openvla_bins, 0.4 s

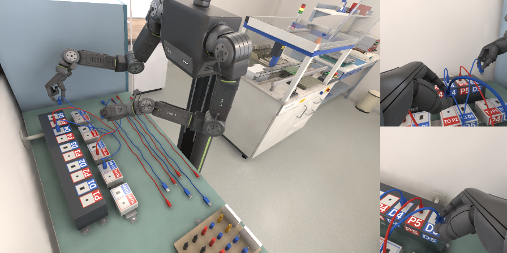R -584 -120 887, 14 94 31, -80 29 -53, 3, tips 12 29 104, 13 52 105, 6 37 54, -9 35 49, -18 34 45. L -377 -58 874, -79 20 58, 58 -8 81, 3, tips 12 -28 104, 13 -50 105, 5 -37 53, -8 -36 47, -18 -35 43. Base. Camera 743, 18 -75 -64

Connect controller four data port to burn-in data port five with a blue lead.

121 139 123 104 132 112 0 128 128 128 128 128 128 128 128 128 128 128 128 128 128 128 78 140 141 149 169 109 0 129 127 128 128 128 128 128 128 128 128 128 128 128 128 128 128 128 128
